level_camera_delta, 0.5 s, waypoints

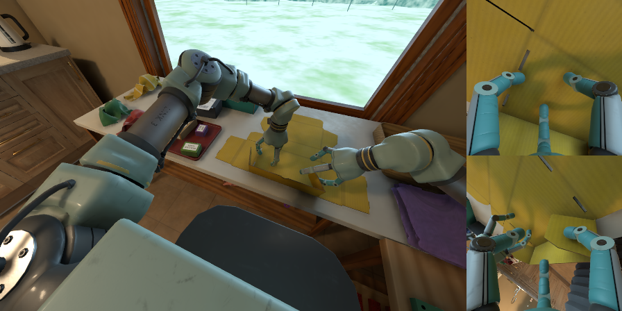R 270 431 313, -42 82 39, -29 29 -91, 72, tips 0 -44 146, 39 21 146, -37 21 146. L 160 504 444, 0 100 -1, 82 1 58, 71, tips 0 43 146, 37 -22 146, -37 -22 146. Base. Head 23 49. Camera 521, 0 75 66, 100 0 0

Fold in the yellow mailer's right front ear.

R490497497500500500498t500500500i496499499m500500499 L500512500501501500501t500502500i501502501m499503501 B500500500 E500500
